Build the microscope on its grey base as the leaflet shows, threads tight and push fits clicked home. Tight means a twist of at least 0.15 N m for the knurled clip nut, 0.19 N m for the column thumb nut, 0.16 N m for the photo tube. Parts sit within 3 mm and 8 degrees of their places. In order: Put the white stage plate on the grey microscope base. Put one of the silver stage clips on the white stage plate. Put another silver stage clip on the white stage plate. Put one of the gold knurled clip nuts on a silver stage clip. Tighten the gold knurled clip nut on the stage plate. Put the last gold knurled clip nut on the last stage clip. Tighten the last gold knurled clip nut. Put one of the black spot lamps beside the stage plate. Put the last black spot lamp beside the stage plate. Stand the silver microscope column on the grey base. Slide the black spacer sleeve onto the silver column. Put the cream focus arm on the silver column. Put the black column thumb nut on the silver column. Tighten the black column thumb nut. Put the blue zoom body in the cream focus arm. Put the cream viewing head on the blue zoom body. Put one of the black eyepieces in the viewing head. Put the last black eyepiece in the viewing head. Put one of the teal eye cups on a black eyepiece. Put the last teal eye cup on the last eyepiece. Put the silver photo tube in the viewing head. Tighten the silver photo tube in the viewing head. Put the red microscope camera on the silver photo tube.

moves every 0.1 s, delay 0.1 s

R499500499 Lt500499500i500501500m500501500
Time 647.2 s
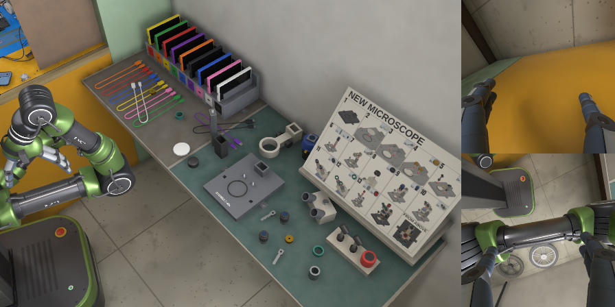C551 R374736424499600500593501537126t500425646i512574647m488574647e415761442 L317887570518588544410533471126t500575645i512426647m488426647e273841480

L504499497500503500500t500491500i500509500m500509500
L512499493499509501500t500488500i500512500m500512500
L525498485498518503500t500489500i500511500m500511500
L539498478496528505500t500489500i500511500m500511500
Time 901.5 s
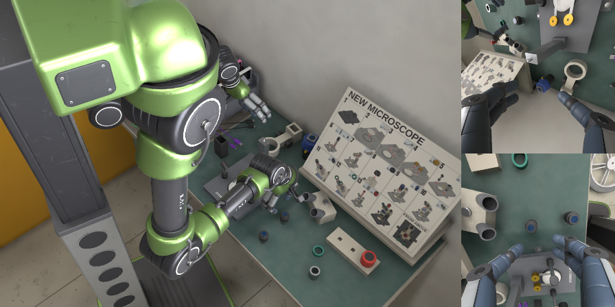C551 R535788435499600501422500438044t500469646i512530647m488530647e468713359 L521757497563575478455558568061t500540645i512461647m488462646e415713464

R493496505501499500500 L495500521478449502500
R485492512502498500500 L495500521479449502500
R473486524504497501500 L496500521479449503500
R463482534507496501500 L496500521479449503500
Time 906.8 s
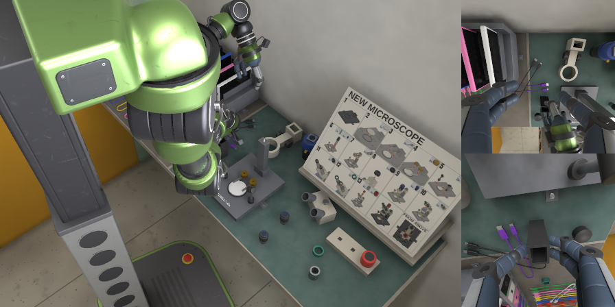C551 R491798503482597518422497437026t500479644i512522646m488522646e480708403 L514755536503600502558500419061t500540645i512461647m488462646e444711486

Rt500518493i500484495m500484494
hold
hold
R499496499 L506504496501500498500
R500493499501501501500 L513511494502500495500
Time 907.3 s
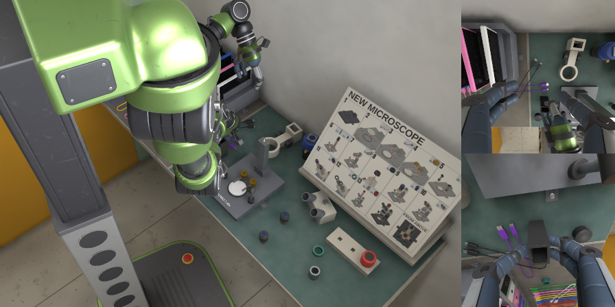C551 R491798503482597518422497437025t500480644i512522646m488521646e480708403 L514755536503600502558500419061t500540645i512461647m488462646e444711486

R503488496502507503500 L525523490504501491500
R509484493504515506500 L536532486506501487500
R521476487507527510500 L544540483507501484500
R533467482509535514500 L549544482508501483500
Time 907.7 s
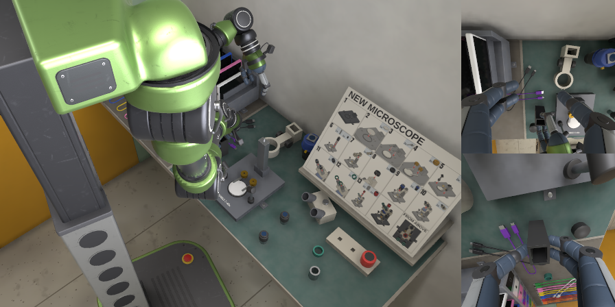C551 R492795503480596521418496443025t500480644i512522646m488521646e481710400 L522762533512599506558498418061t500540645i512461647m488462646e443712484

R540455481510534512500 L550547482509501483500
R541445482509526509500 L551547481510501484500
R537439481505509507500 L548548482510501486500
R531437477503492506500 L544547483510501488500
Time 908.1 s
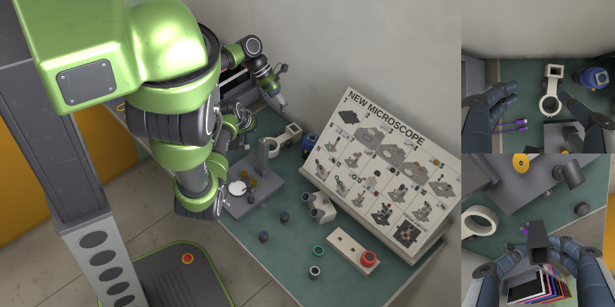C551 R504781498479589539404488476025t500480644i512522646m488521646e481713388 L540778528530594515556495417061t500540645i512461647m488462646e445712483

R526434476507478505500 L535541487509500491500
R522432475511471502500 L525534490508500494500
R524433476506471494500 L515523493506499496500
R526441476497473486500 L508514495
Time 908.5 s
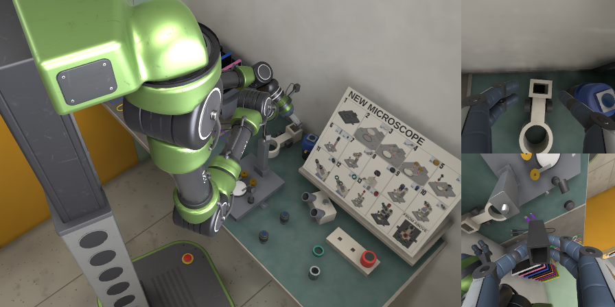C551 R514759490466585541410484459025t500480644i512522646m488521646e482714381 L553792524540588524555498417061t500540645i512461647m488462646e452710484

R525466479489478481500 L503506497502500499500
R521492483485484481500
R514509488487490486500
R508511493491494491500
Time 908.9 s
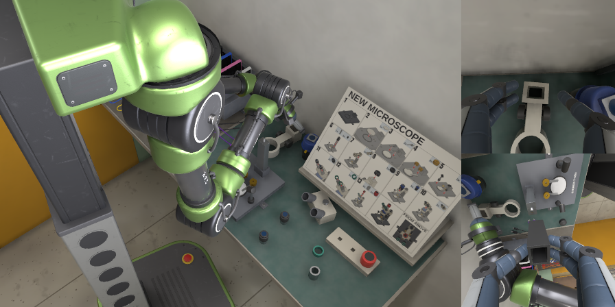C551 R523745483473593526423495437025t500480644i512522646m488521646e484713383 L555796523541587528555500417061t500540645i512461647m488462646e455709484

R503507496 L499499499
R501503498i500485496 L499499499
hold
R499500499500500499500
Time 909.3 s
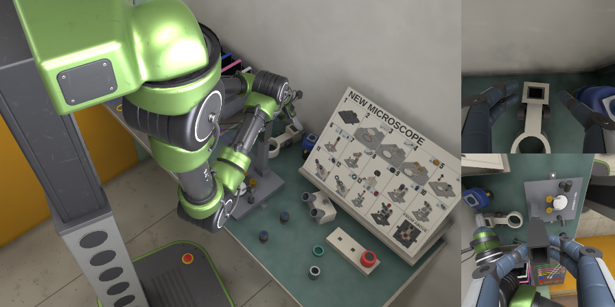C551 R525749481479596517426496433025t500480644i512522646m488521646e485713385 L555796523541587528555500417061t500540645i512461647m488462646e455709484

hold
hold
hold
hold
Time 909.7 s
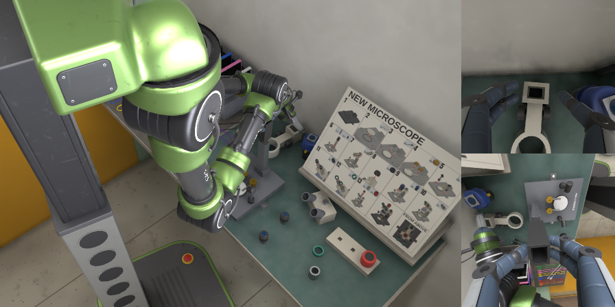C551 R525749481480596517426496433025t500480644i512522646m488521646e485713385 L555796523541587528555500417061t500540645i512461647m488462646e455709485

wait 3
R501499498499499500500
R502498497498499499500
R502498497497499499500
R501498498
hold
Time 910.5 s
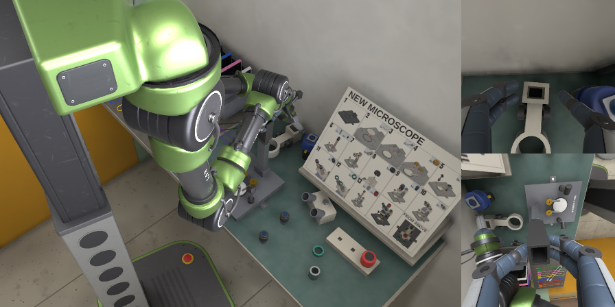C551 R526748480480597514426495432025t500480644i512522646m488521646e485713385 L555796523541587528555500417061t500540645i512461647m488462646e455709485

hold
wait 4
R500504498500501500500
R500509498
R500512498
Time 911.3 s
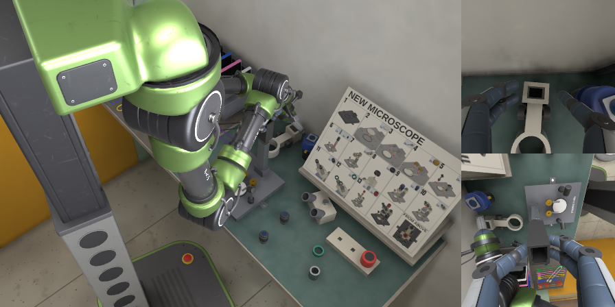C551 R526749480480597514426495432025t500480644i512522646m488521646e485713386 L555796523541587528555500417061t500540645i512461647m488462646e455709485

R499511499
R499509499
R499508499
hold
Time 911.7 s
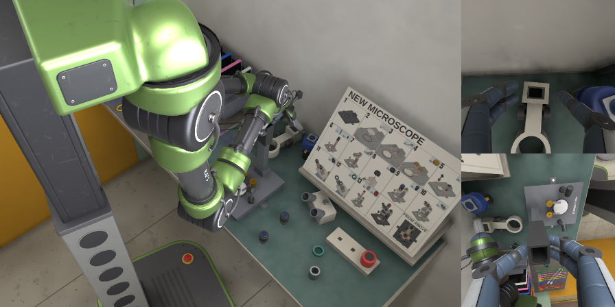C551 R526753480480597514426495433025t500480644i512522646m488521646e485713385 L555796523541587528555500417061t500540645i512461647m488462646e455709485

hold
hold
hold
R499506499
R499514499
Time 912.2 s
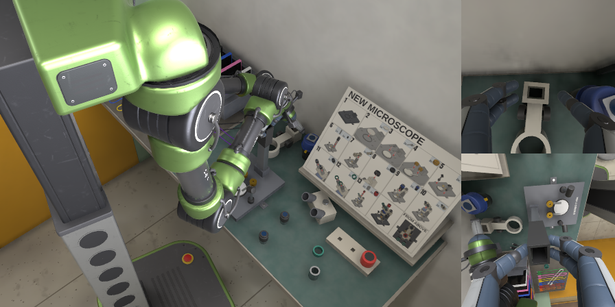C551 R526754480480597514426495433025t500480644i512522646m488521646e485713385 L555796523541587528555500417061t500540645i512461647m488462646e455709485

R499524499
R499531499
R499536499
R499538499
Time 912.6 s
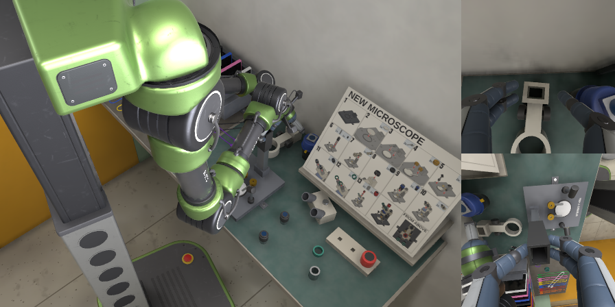C551 R526761480480597514426494433025t500480644i512522646m488521646e484713384 L555796523541587528555500417061t500540645i512461647m488462646e455709485

R499539499t500518494m500483494
R499539498
R499536498
R499532498
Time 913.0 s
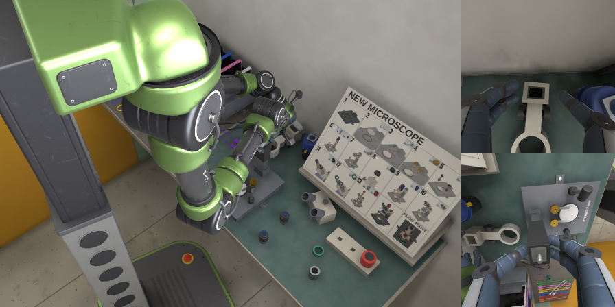C551 R526776480480597514426494433025t500479644i512522646m488521646e484713384 L555796523541587528555500417061t500540645i512461647m488462646e455709485

R499526498
R499519498
R499511498
hold
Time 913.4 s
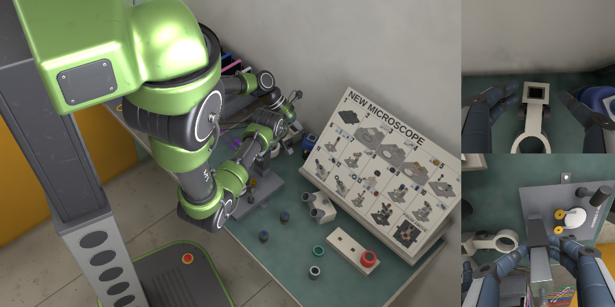C551 R526784480480597514426495433025t500479644i512522646m488521646e485713385 L555796523541587528555500417061t500540645i512461647m488462646e455709485

hold
hold
Rt500514496i500489497m500487496 L500507501
R499499498t500505499i500496499m500496499 L501515503501499500500
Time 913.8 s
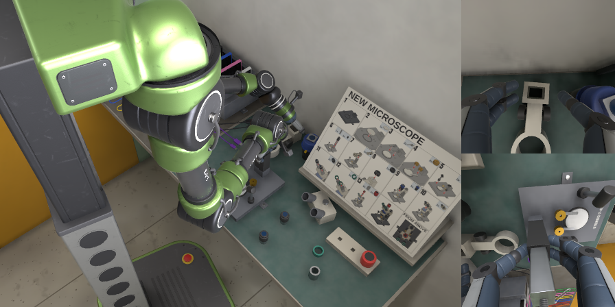C551 R526785480481597514426495433025t500479644i512522646m488521646e485713385 L555796523541587528555500417061t500540645i512461647m488462646e455709485

Rt500499500i500501500m500501500 L502523503
R499498498t500498500i500502500m500502500 L501525501
R499495498t500497500i500503500m500503500 L500520499
R499491499t500497500i500504500m500504500 L498513499
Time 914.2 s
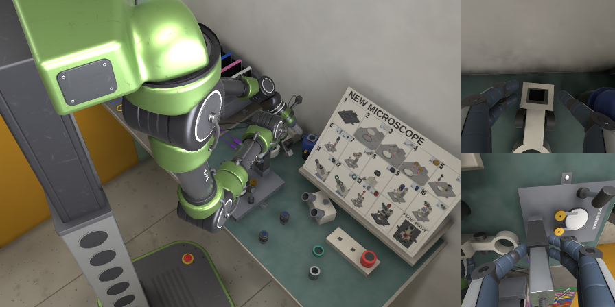C551 R526785480480597514426495433031t500476645i512524646m488523646e485713385 L556805524541587529556501417061t500540645i512461647m488462646e462706488

R499484499t500496500i500505500m500504500 L498506499
R499480500t500496500m500504500
R500481500 L499500499
R500486500
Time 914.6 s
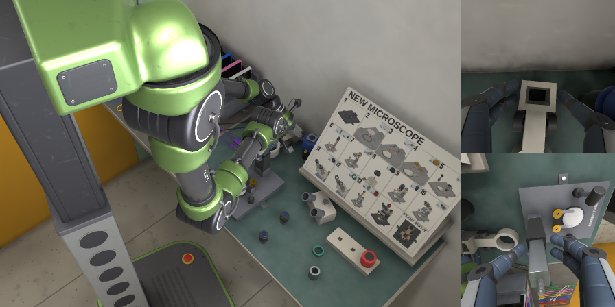C551 R525780480481597514426495433039t500472645i512528646m488527646e484713384 L556807524541587529556501417061t500540645i512461647m488462646e463705489

R500492499
hold
hold
hold
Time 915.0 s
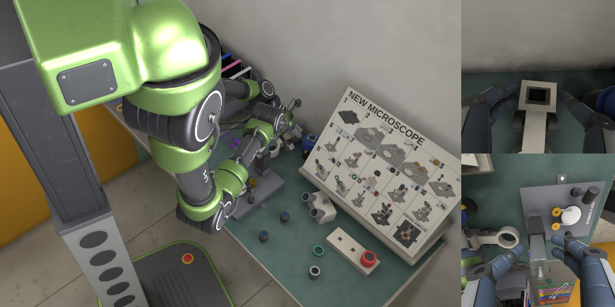C551 R526778480480597514426495433040t500471645i512528646m488528646e484713384 L556807524541587529556501417061t500540645i512461647m488462646e463705489

Lt500496500i500504500m500504500
Lt500488500i500512500m500512500
Lt500488500i500512500m500512500
Lt500499500i500501500m500501500
Lt500489497i500508498m500508498
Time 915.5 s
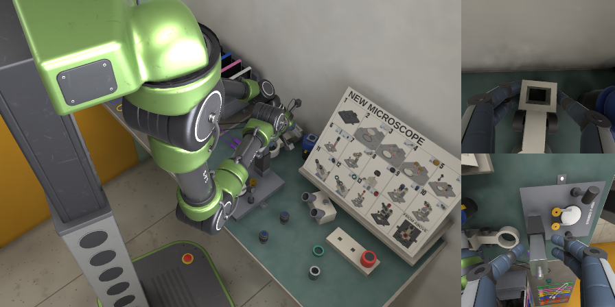C551 R526778480480597514426495433040t500471645i512528646m488528646e484713384 L556807524541587529556501417047t500533646i512468647m488469647e463705489

Lt500473490i500520494m500520494
Lt500460481i500532489m500532489
Li500531489
Lt500462482i500534488m500534488
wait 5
L499497499
hold
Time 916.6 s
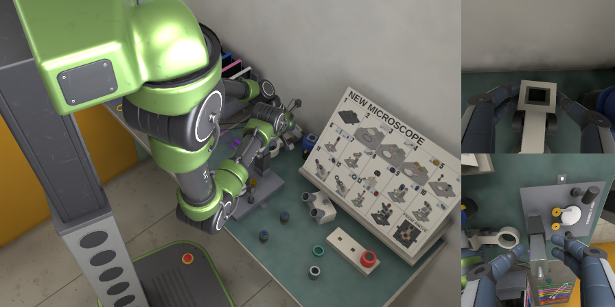C551 R526778480480597514426495433040t500471645i512528646m488528646e484713384 L556807524541587529556501417042t500529644i512470646m488470646e463705489

hold
hold
R504496491502506502500t500495500i500505500m500505500
R510494480504513506500
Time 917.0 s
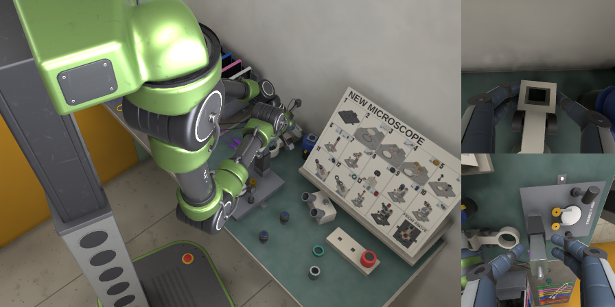C551 R526778480480597514426495433041t500471645i512529646m488529646e484713384 L556807524541587529556501417042t500529644i512470646m488470646e463705489

R515492467507525511500
R517493459510535516500
R516494459511543520500
R513497463512546522500
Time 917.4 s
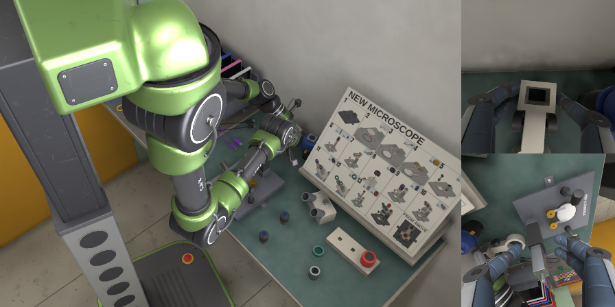C551 R531775469474592529410488458050t500466645i512533646m488533646e481714376 L556807524541587529556501417042t500529644i512470646m488470646e463705489

R509500470511548523500
R505502475511548524500
R503503480511548524500
R502504482511548524500
